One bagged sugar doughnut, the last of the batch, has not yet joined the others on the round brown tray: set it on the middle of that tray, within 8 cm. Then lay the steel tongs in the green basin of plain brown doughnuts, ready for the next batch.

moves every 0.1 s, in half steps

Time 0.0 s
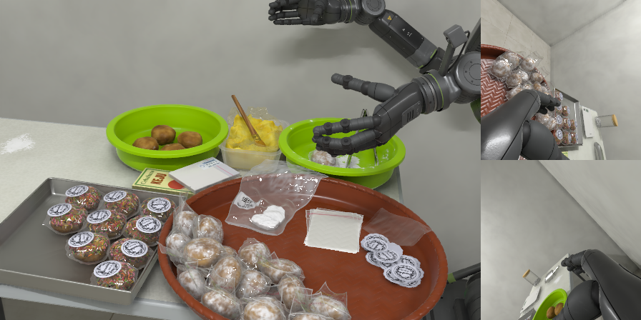C528 R537593618442506419419493558096t515488623i521606624m504606625r487607622l472604602e649635627 L539591469406504535530456585096t515512623i521394624m504394625r487393622l472396602e649623446

L501498502
L499500503
L496504512499504496500
L491514527495508493500
L486522548491512488500e475506507
R499500503 L482532566487518483500e464508513
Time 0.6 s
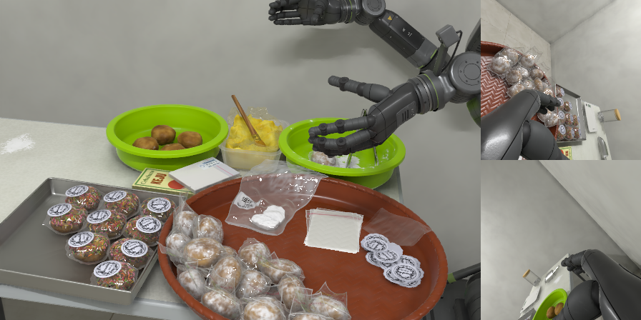C528 R537593617442507419419493558096t515488623i521606624m504606625r487607622l472604602e649635627 L538594474408509539532457585096t515512623i521394624m504394625r487393622l472396602e646624447

L480538584482524481500e454508515
L483546598479530478500e447504513
L488550611474536475500e442502515
L495550619467542474500
L502552623463544475500
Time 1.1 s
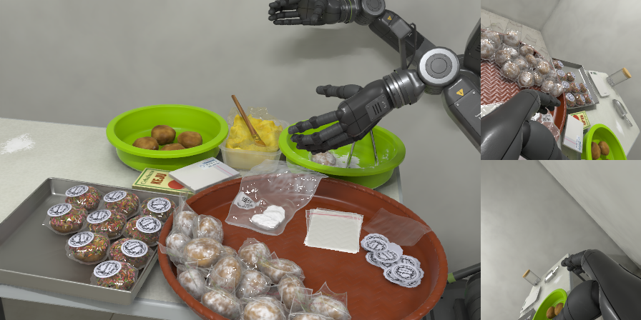C528 R537593618442507419419493558096t515488623i521606624m504606625r487607622l472604602e649635627 L535607500426535557547467582096t515512623i521394624m504394625r487393622l472396602e633625451

L513552621458546477500
L521552614454548479500e429488515
L526550601452548479500e429480511
L531550584453546481500e436478511
L533546571454544485500e443478512
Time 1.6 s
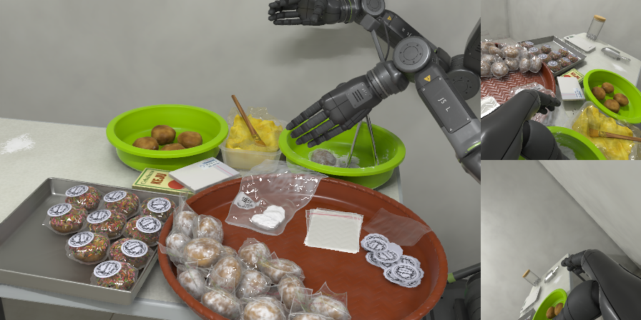C528 R536593618442506419419493558096t515488623i521606624m504606625r487607622l472604602e649635627 L542621527459570559573486567096t515512623i521394624m504394625r487393622l472396602e616622456

L531542555455540489500e448478510
L527534539460534489500e455480510
L524528525465526492500e465482509
L519522517475520494500e472486506
L512514510482514496500e482490502
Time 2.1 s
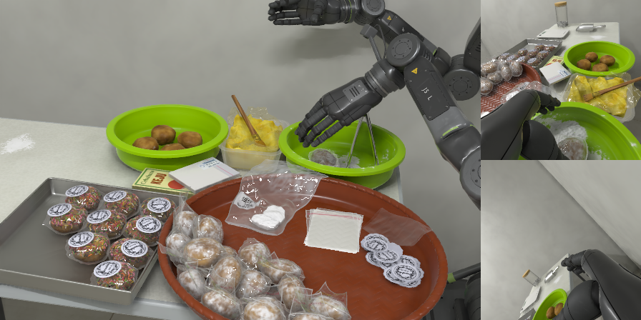C528 R536593618442506419419493558096t515488623i521606624m504606625r487607622l472604602e649635627 L549631536479589541588499548096t515512623i521394624m504394625r487393622l472396602e606617458

L506506504490508497500
hold
hold
L502498499
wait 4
L500496500
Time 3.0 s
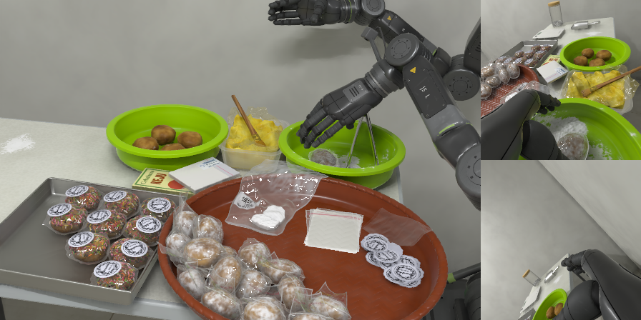C528 R537593618442506419419493558096t515488623i521606624m504606625r487607622l472604602e649635627 L550632536481591538590500545096t515512623i521394624m504394625r487393622l472396602e604617459

hold
hold
hold
L503502501t500495501i500505501m500505500r500505500l500503502
L501506502t500490501i500510501m500511500r500511500l500508504
L501508502t500489501i500512501m500512500r500512500l500509504
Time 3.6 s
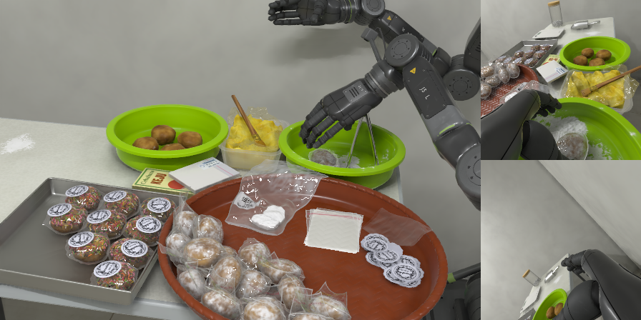C528 R537593618442506419419493558096t515488623i521606624m504606625r487607622l472604602e649635627 L550633536481591538590500545087t515504624i521403626m504402625r488401622l472401605e605617459

L500506500t500494500m500506500r500506500l500505502
L500506500t500497500i500501500m500499500r500505500l500504502
L500506500t500498500i500501500m500502500r500502500l501503502
L501506502t500498500i500500499m500501500r500504500
L501506502t500498500i500501500
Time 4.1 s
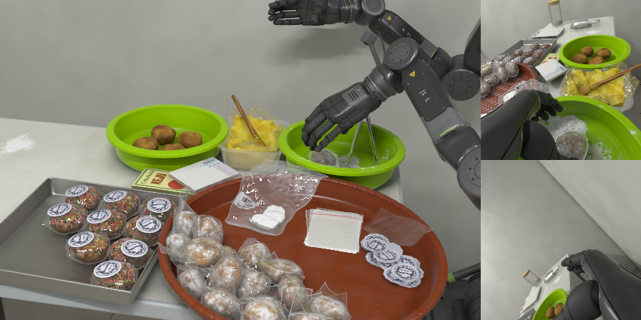C528 R537593618442506419419493558096t515488623i521606624m504606625r487607622l472604602e649635627 L550634537482591538590500544077t515499624i521408625m504406625r488408622l473407608e605617459

L500508500t500497500i500502500m500504500
L500508500m500501500
L500510500i500502500m500502500
L501514502501500502500t500497500
L500526504t499500500m500502500
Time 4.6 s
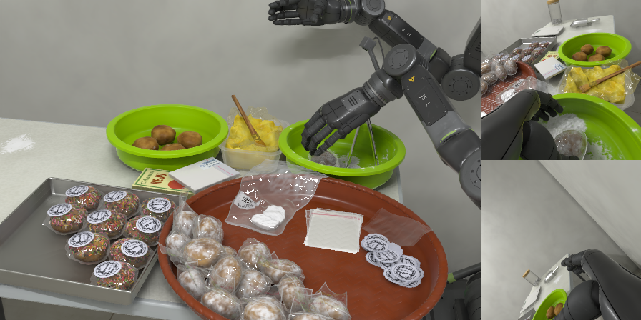C528 R536593618442506419419493558096t515488623i521606624m504606625r487607622l472604602e649635627 L550638537481591538590500544071t515495624i521410625m504409625r488409622l473408608e607618459

L500536506
L500540506t500501500
L500540504e508506499
L497536503
L499528503
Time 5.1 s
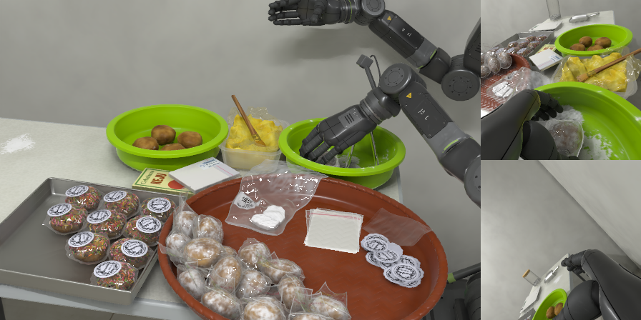C528 R537593618442507419419493558096t515488623i521606624m504606625r487607622l472604602e649635627 L549648538481591538590500545072t515496624i521410625m504410625r488409622l473408608e609620459

L499516503
hold
hold
R500498500 Lt500497500i500503500m500503500r500503500l500505501
Lt500491500i500508500m500508500r500508500l500511501
Lt500488500i500512500m500512500r500512500l500514501
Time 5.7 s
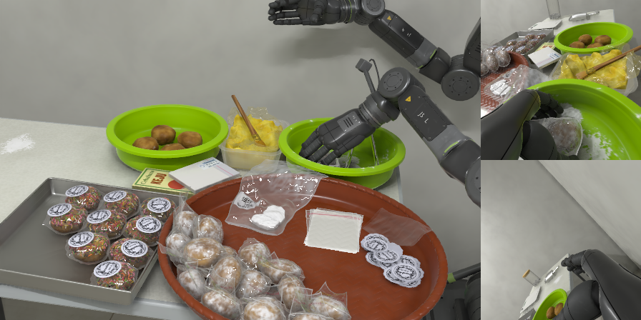C528 R536593618442506419419493558096t515488623i521606624m504606625r487607622l472604602e649635627 L549649538481590538590500545065t515493624i521413625m504413625r488413622l473414609e610621459

Lt500488500i500512500m500512500r500512500l500511500
Lt500499500i500502500m500503500r500506500l500502500
Lt500499500i500500499r500505500l500501500
Lt500498500i500500499m500500499r500504500l500502500
Li500501500m500501500
hold
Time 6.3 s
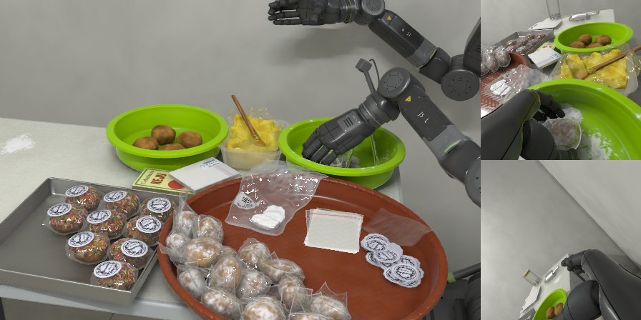C528 R536593618442506419419493558096t515488623i521606624m504606625r487607622l472604602e649635627 L549649538481590538590500545049t516486625i521422625m504422625r487426622l473425609e610621459

Lm500501500
Li500501500r500502500
Lt499497500
L502498499
L502496499i500501500m500501500l500501500
L500494500
L500494500i500502500m500502500r500502500
L500490500t500497499l500501500
